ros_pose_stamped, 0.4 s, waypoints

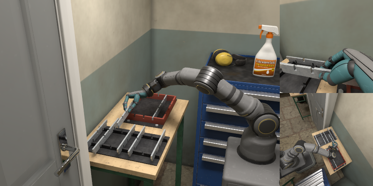R 617 -14 88, 10 75 -65, 99 -8 6, 0, tips 12 33 104, 20 45 105, 5 45 105. Base. Camera 173 1078 731, 30 -85 -43, -95 -32 -2
pose: {position: {x: 0.6174, y: -0.0139, z: 0.0881}, orientation: {x: -0.660, y: -0.625, z: -0.325, w: 0.262}}
gripper: {position: 0.0000}
thumb: {thumb_x: 0.0125, thumb_y: 0.0331, thumb_z: 0.1037}
index: {index_x: 0.0199, index_y: 0.0449, index_z: 0.1055}
middle: {middle_x: 0.0053, middle_y: 0.0452, middle_z: 0.1051}
base: {forward: 0.0000, left: 0.0000, turn_left: 0.000}

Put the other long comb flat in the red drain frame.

pose: {position: {x: 0.6100, y: -0.1765, z: 0.0807}, orientation: {x: -0.660, y: -0.624, z: -0.325, w: 0.262}}
thumb: {thumb_x: 0.0190, thumb_y: 0.0700, thumb_z: 0.0785}
index: {index_x: 0.0148, index_y: 0.0240, index_z: 0.0942}
middle: {middle_x: 0.0034, middle_y: 0.0260, middle_z: 0.0928}
base: {forward: 0.0000, left: -0.0001, turn_left: 0.000}
